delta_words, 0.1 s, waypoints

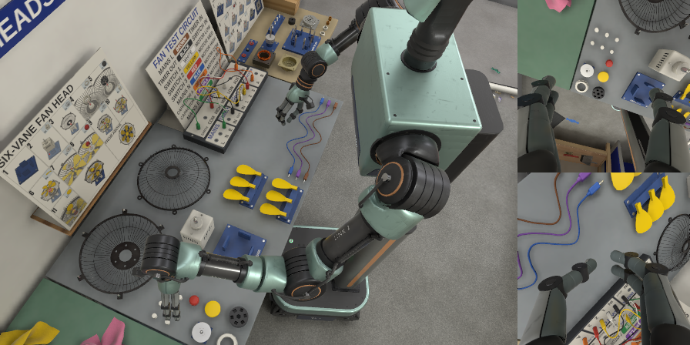R 153 1123 900, -31 91 -28, -79 -41 -46, 19, tips 0 -19 145, 12 17 146, -12 18 146. L -162 991 250, 0 100 0, 5 0 100, 126, tips 0 75 145, 12 -74 147, -12 -74 147. Base. Camera 2070, 4 86 51, 100 -5 0

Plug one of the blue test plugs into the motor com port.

R right 39 down 45 near 93 tipnear 30 cw 19 tipright 11 open 1t500501500i500499500m500501500 L right 0 tipaway 0 B500500501
